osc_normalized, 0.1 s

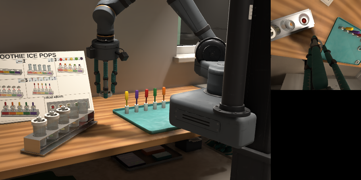R 513 135 148, 14 -10 -99, 80 -58 17, 47. Base. Camera -497 865 445, 73 -64 -23, -65 -76 2

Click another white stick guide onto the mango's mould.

[0.074, 0.152, 0.004, -0.059, -0.064, 0.047, 0.44, 0.000, 0.000, 0.000]
